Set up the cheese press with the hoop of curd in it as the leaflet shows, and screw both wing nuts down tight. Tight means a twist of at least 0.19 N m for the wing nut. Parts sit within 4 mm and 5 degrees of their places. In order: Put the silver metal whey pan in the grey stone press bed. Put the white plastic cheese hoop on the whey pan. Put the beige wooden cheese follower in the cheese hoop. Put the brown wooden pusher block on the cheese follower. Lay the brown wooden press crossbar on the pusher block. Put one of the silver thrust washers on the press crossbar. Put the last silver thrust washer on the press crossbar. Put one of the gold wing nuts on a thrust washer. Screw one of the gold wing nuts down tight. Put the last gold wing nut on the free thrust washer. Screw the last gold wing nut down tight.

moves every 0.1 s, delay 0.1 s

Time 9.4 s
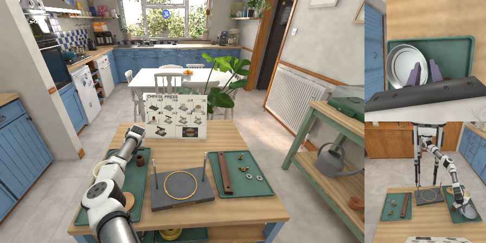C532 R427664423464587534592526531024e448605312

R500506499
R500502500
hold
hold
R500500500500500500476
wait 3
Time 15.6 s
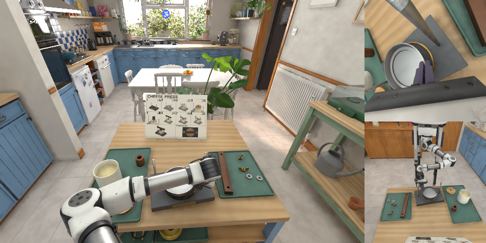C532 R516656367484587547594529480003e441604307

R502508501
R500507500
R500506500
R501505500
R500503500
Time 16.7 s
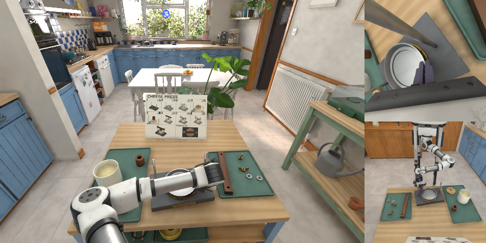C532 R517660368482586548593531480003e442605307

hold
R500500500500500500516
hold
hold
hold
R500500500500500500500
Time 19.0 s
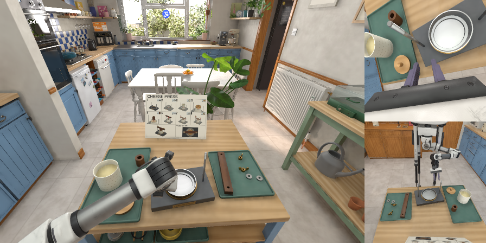C532 R472635344483587545598517503031e415600258

R443501492501494496500
R442501499502494497500
R442501508502493497500
R443501514502493496500
R446501522501494496500
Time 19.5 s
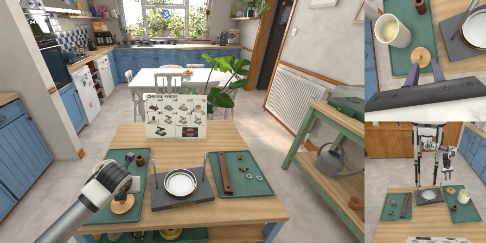C532 R446635344484587546599511513031e415603239

R448501527501494497500
R450501532502494498500
R453501535502494498500
R454501537502495498500
R454501537502495498500
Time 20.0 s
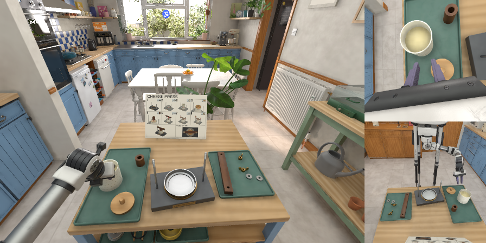C532 R417636361484587546597505524031e414602245

R456502535502495498500
R461501532502495498500
R471500525502496499500
R482500516502497499500
R491500508
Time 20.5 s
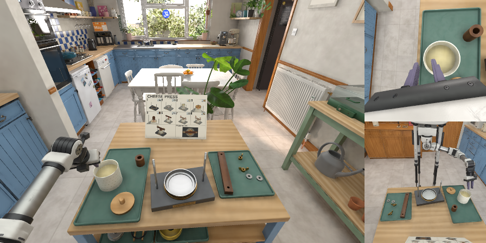C532 R399636375484586548595500531031e415601257

R497500504
hold
R500500501
hold
hold
R500505500
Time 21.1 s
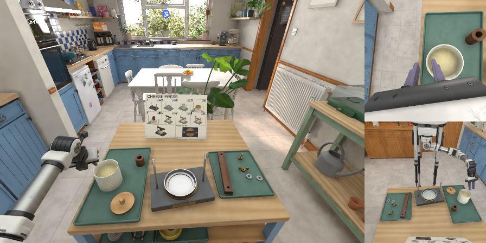C532 R398636376484586548595500531031e415601258

R500511500
R500520500
R500525501500500501500
R500525501
R500520500
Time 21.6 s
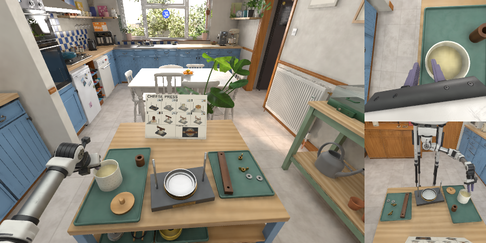C532 R398646377483586548595501531031e416605258

R500515499
R500511500
hold
hold
hold
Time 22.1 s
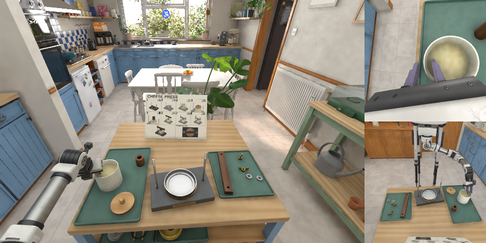C532 R398650377483586548595501531031e417608258

R500500500500500500469
hold
hold
hold
hold
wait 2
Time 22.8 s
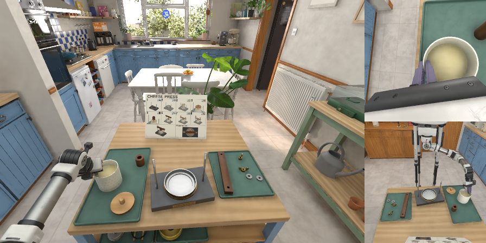C532 R398650377483586548595501532006e417608258

hold
R500499500
R500493500
R500483500
R502467501
R505455503
R512446508
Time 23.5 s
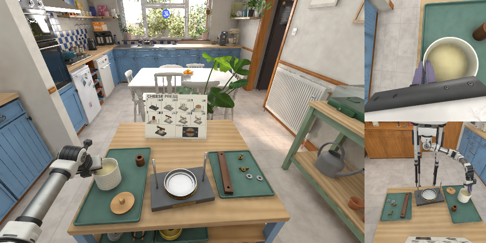C532 R399642377482586548595502531005e416602259

R519446513e499477517
R529454521e502479523
R536465527e505481529
R542476532e508484533
R545485533e511490535
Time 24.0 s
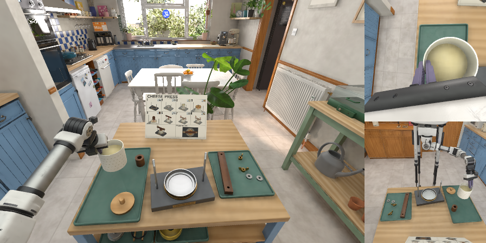C532 R412621387482586548595502531005e417591272

R548493532
R551497529
R554498521
R557498512
R557497499
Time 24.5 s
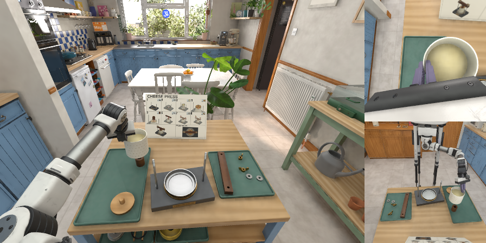C532 R438619401482586548595502532005e424588288

R556497487
R552497475
R548498466
R543498460
R540498457
